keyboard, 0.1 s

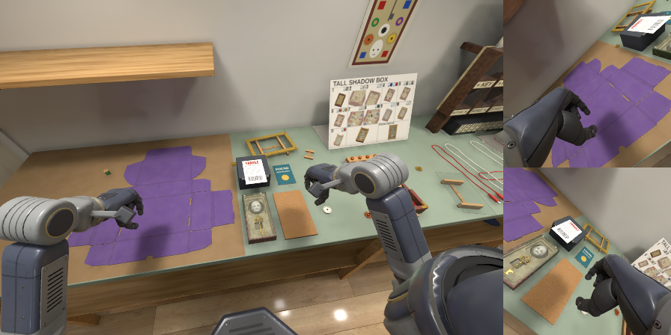R 181 476 333, 0 100 0, -31 0 95, 24, tips 15 19 124, 15 74 125, 7 43 74, -10 40 66, -21 39 59. L -307 477 255, 0 100 0, 2 0 -100, 12, tips 16 -28 124, 15 -66 125, 7 -43 74, -10 -40 66, -22 -39 60. Base. Camera 620, 0 73 68, 100 0 0

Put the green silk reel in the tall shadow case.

L> x1 B -1 26 0.0
